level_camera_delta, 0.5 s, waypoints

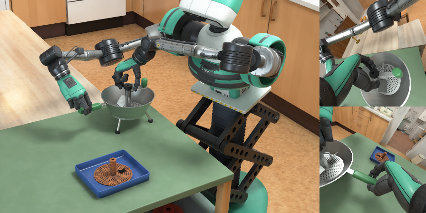R -243 917 1676, 22 96 15, 59 0 -80, 19, tips 15 29 124, 24 62 126, 7 63 125, -10 43 56, -22 42 51. L -92 877 1787, 1 100 0, 90 -1 -43, 42, tips 15 -18 125, 24 -76 126, 7 -76 126, -10 -40 63, -22 -39 56. Base. Camera 1034, 1 47 88, 100 -3 0

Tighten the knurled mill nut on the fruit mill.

R500500500500500500485t502521493i498488496m499492497r500499500l500500500 L501500501499385499490t500495500i500506500m500505500r500500502l501500503 B500500500
